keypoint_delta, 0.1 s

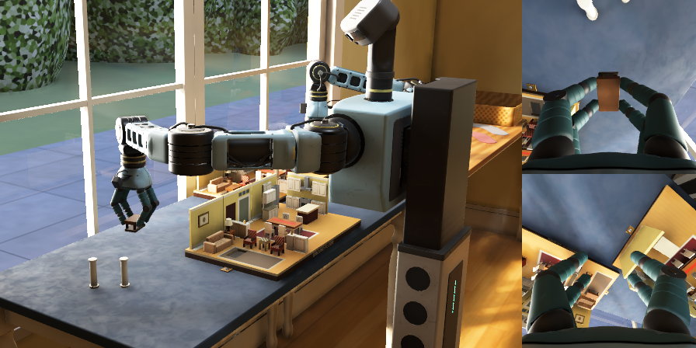R 176 471 2075, 0 100 0, -4 0 -100, 57, tips 19 -36 131, 19 37 131, -19 36 131, -19 -36 131. L -303 558 1598, -1 100 0, -95 -1 32, 25, tips 19 19 131, 19 -21 131, -19 -21 131, -19 20 131. Base. Camera 671, 0 27 96, 100 -1 0

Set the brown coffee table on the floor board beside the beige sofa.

R500500500500500505500500496t500500500i500500500m500500500r500500500 L577472513517500496487499502t500490497i500516494m500515494r500485495 B500500500
